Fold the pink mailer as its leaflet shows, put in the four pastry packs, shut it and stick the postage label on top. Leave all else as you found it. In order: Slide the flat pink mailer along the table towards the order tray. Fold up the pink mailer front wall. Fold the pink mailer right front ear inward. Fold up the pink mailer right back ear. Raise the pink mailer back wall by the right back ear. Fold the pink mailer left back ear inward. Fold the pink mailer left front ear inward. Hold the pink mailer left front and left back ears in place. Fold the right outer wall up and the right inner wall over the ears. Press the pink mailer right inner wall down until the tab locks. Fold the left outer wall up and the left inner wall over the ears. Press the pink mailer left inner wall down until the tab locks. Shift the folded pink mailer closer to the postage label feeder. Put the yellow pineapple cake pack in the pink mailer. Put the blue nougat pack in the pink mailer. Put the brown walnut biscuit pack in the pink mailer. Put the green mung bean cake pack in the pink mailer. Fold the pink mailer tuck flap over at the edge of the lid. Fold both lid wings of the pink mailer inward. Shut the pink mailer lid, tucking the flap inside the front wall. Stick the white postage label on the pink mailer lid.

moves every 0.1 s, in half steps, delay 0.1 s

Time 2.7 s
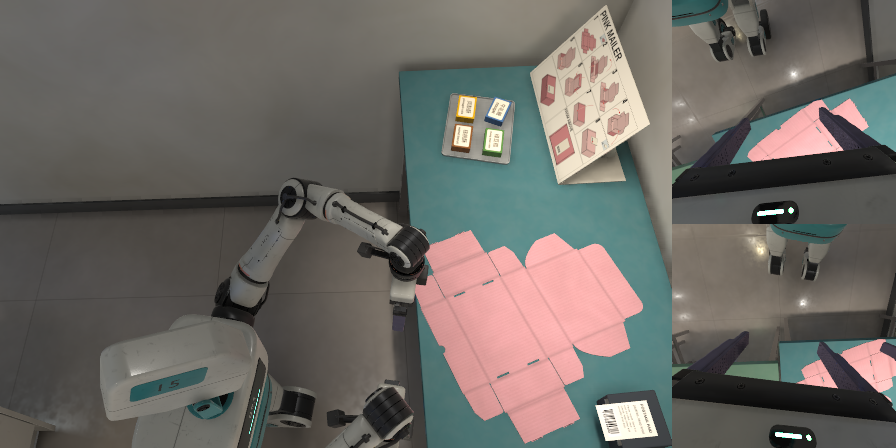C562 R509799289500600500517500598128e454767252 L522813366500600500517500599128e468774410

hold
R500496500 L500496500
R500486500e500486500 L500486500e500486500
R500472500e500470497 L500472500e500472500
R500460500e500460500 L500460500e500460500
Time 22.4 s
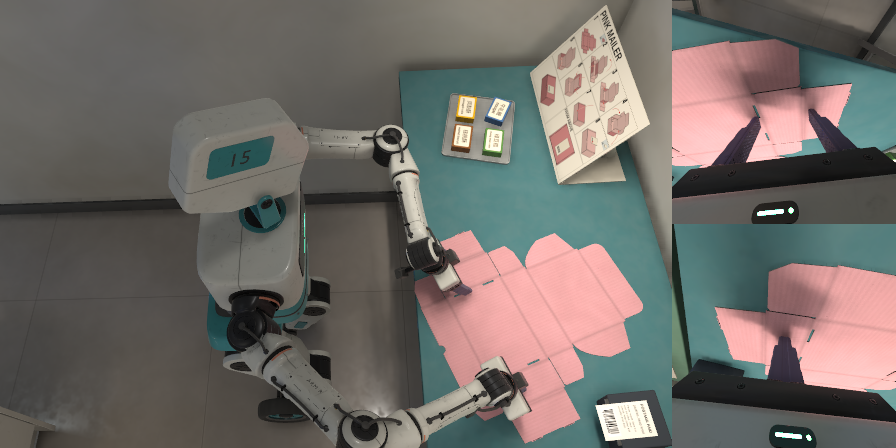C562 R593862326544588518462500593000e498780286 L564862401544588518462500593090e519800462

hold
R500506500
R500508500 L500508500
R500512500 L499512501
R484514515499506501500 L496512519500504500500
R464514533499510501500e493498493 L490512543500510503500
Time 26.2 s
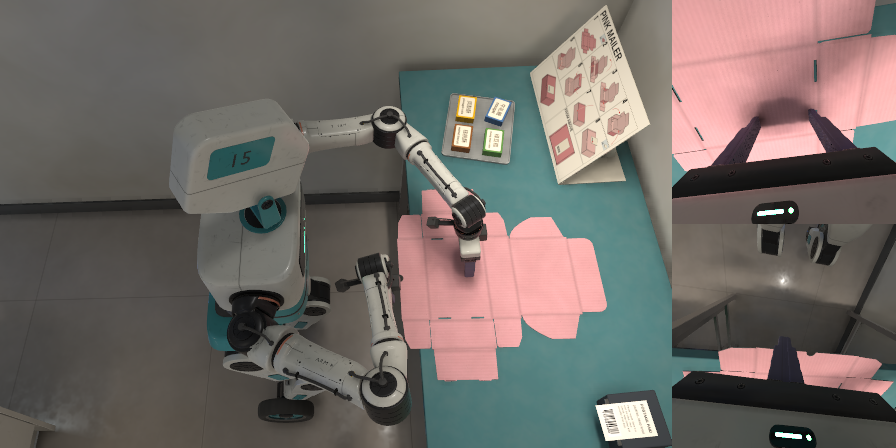C562 R517859383518598511498490599000e510772304 L570863414513599501499499600089e518796474

L503524503
hold
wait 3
R504502498
R506502500
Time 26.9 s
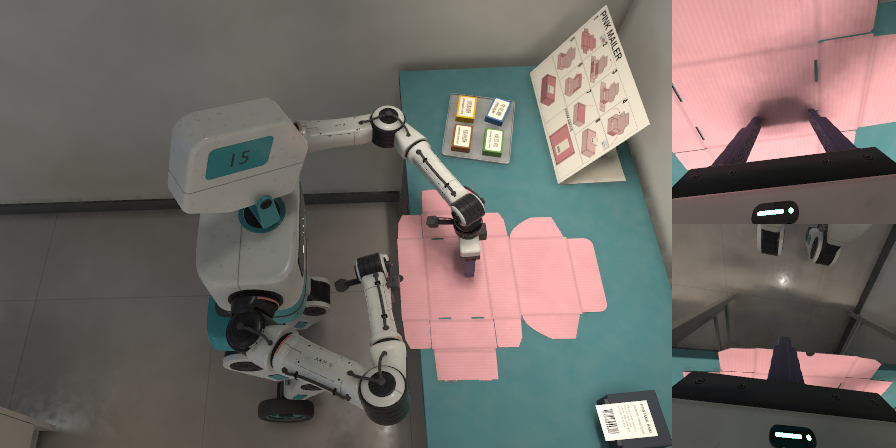C562 R517859383518598511498490599000e510772304 L570863414513599500499500600089e518796474

hold
R503502500
hold
hold
R508528500 L503526503
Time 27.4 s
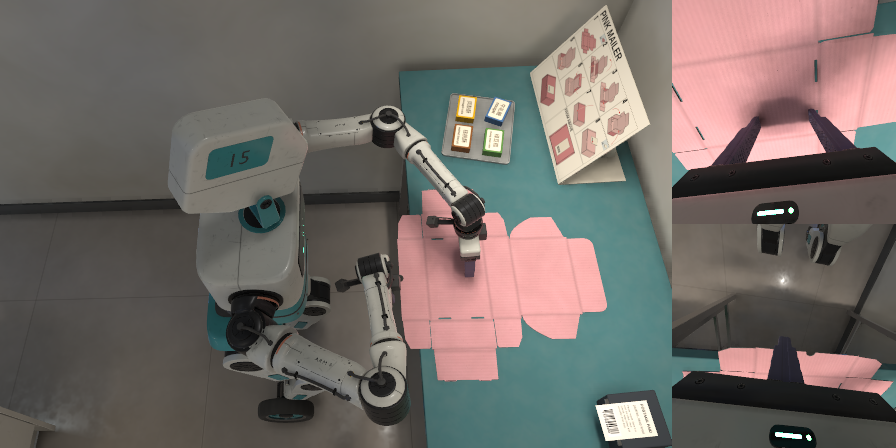C562 R517859383518598511498490599000e510772304 L570863414513599500499500600089e518796474

R514552499 L503528503
R523558499
R533544500
R535508500501500501500
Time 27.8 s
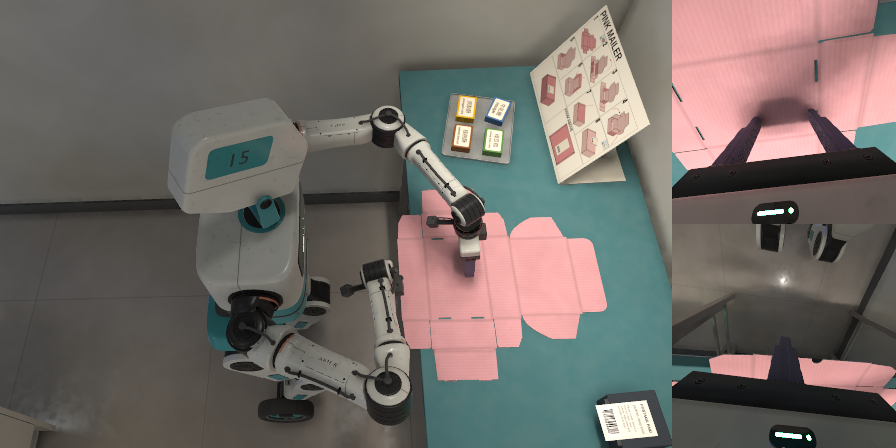C562 R522870383518598511498490599000e512779305 L570863414514599500499500600089e518796474

R534470499504500501500
R540440501511500500500e478474471
R550428502518498498500e467474456
R565428503525498496500
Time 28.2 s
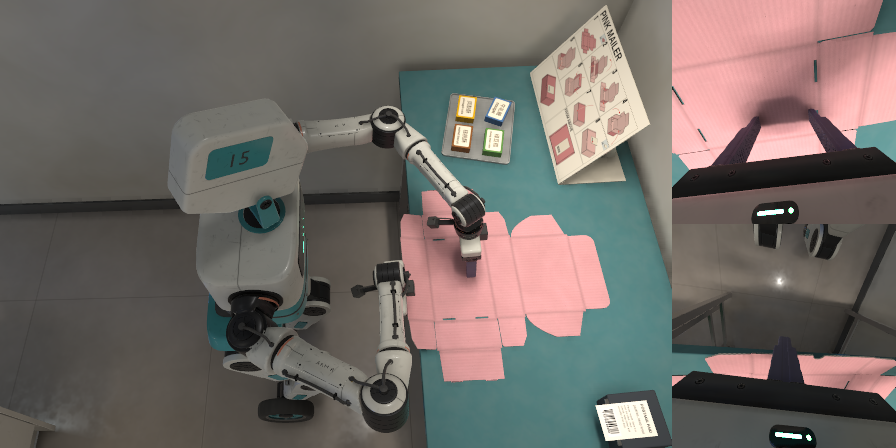C562 R528860383515597518497482598000e508775299 L572863413515599500498500600090e518796474

R581440501528498499500
R591466499525498499500
R592492498520500499500
R582516500513500498500
